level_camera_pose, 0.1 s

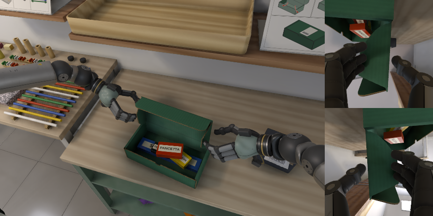R 138 608 392, -74 50 46, -52 3 -86, 45, tips 0 -33 145, 23 29 147, 0 30 146, -23 34 146. L -137 608 534, 80 49 -33, 40 -4 92, 45, tips 0 33 145, 23 -29 147, 0 -30 147, -23 -34 146. Base. Camera 763, -4 75 66, 100 6 0
R534652348426550546448503414045t500500500i500500500m500500500r500500500 L466652384580549467540496592045t500500500i500500500m500500500r500500500 B500500500

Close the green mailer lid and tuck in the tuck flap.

R534651349426550546455515412045i500501500m500501500r500503501 L467651385580549467546484587044t500499500m500499500r500498500
